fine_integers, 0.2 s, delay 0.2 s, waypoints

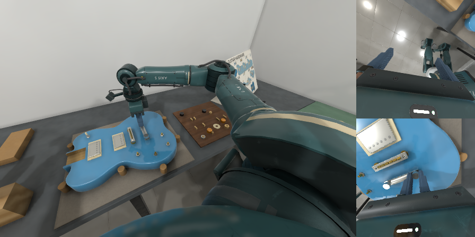R 502 -218 68, 1 0 -100, 91 -41 0, 17. L 280 369 339, 0 0 -100, 0 -100 0, 110. Base. Head -43 39. Camera 92 -59 420, 56 -53 -63, -69 -73 0
50246,-21791,6819,26392,17009,100,1655,27973,36861,33883,-31413,-1,1,11000,0,0,0,-7578,6824

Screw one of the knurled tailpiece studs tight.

50218,-21687,6961,26499,16881,103,2655,27931,36888,33882,-31416,0,-5,11000,-22,17,0,-7567,6823
